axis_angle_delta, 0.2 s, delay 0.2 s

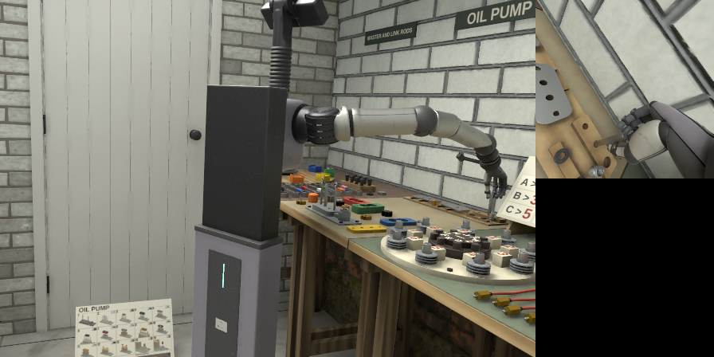R 592 -528 938, 0 0 -100, 94 -34 0, 21, tips 13 22 104, 18 57 106, 3 56 105, -10 57 102. Base. Camera -1105 -864 1203, 78 60 -16, 61 -79 6

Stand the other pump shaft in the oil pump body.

position: 0.0 -0.1 -1.2; rotation: -0.41 -0.89 -0.19 0.2; gripper: 2.2; thumb: 0.0 0.0 0.0; index: 0.0 0.0 0.0; middle: 0.0 0.1 0.0; ring: 0.0 0.0 0.0
base: 0.0 0.0 0.0
